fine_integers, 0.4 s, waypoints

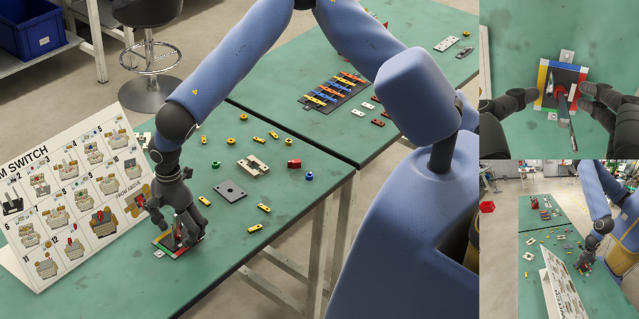R 605 197 28, -5 -2 -100, -98 -21 5, 61, tips 0 -42 165, 15 41 169, -15 41 169. Base. Camera -404 939 1236, 57 -54 -62, -69 -72 0
60489,19654,2770,24045,-19501,-331,6065,0,-4236,16485,1517,4088,16923,-1517,4070,16914,0,0,0

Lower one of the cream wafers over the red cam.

60889,19164,11452,23948,-19588,-322,6015,0,-4208,16680,1517,4125,16980,-1517,4078,16922,1,2,3
